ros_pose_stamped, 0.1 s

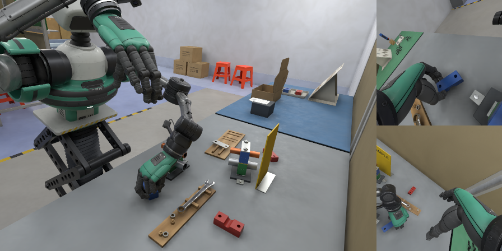R 556 -175 359, 0 0 -100, 100 0 0, 96, tips 15 -12 123, 21 106 124, 4 106 125, -13 107 122, -28 104 102. L 522 -97 23, 0 0 -100, 41 91 0, 25, tips 15 -27 124, 24 -66 125, 6 -66 125, -10 -40 63, -21 -39 57. Base. Camera 889 -473 483, -51 76 -42, 81 58 6
right_pose: {position: {x: 0.5561, y: -0.1749, z: 0.3594}, orientation: {x: -0.707, y: -0.707, z: 0.001, w: 0.001}}
right_gripper: {position: 0.0960}
right_thumb: {thumb_x: 0.0150, thumb_y: -0.0120, thumb_z: 0.1231}
right_index: {index_x: 0.0211, index_y: 0.1056, index_z: 0.1242}
right_middle: {middle_x: 0.0040, middle_y: 0.1063, middle_z: 0.1253}
right_ring: {ring_x: -0.0125, ring_y: 0.1067, ring_z: 0.1216}
right_little: {little_x: -0.0281, little_y: 0.1044, little_z: 0.1022}
left_pose: {position: {x: 0.5217, y: -0.0970, z: 0.0229}, orientation: {x: -0.209, y: -0.978, z: 0.001, w: 0.001}}
left_gripper: {position: 0.0246}
left_thumb: {thumb_x: 0.0154, thumb_y: -0.0265, thumb_z: 0.1240}
left_index: {index_x: 0.0238, index_y: -0.0662, index_z: 0.1251}
left_middle: {middle_x: 0.0064, middle_y: -0.0661, middle_z: 0.1251}
left_ring: {ring_x: -0.0100, ring_y: -0.0400, ring_z: 0.0633}
left_little: {little_x: -0.0213, little_y: -0.0390, little_z: 0.0570}
base: {forward: 0.0000, left: 0.0000, turn_left: 0.000}

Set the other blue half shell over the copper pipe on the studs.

right_pose: {position: {x: 0.5560, y: -0.1746, z: 0.3595}, orientation: {x: -0.707, y: -0.707, z: 0.001, w: 0.001}}
right_thumb: {thumb_x: 0.0149, thumb_y: -0.0120, thumb_z: 0.1231}
left_pose: {position: {x: 0.5206, y: -0.0974, z: 0.0384}, orientation: {x: -0.209, y: -0.978, z: 0.001, w: 0.001}}
left_gripper: {position: 0.0095}
left_thumb: {thumb_x: 0.0172, thumb_y: -0.0496, thumb_z: 0.1167}
left_index: {index_x: 0.0217, index_y: -0.0531, index_z: 0.1211}
left_middle: {middle_x: 0.0055, middle_y: -0.0540, middle_z: 0.1201}
left_ring: {ring_x: -0.0100, ring_y: -0.0400, ring_z: 0.0603}
left_little: {little_x: -0.0203, little_y: -0.0400, little_z: 0.0548}
base: {forward: -0.0001, left: -0.0002, turn_left: 0.000}
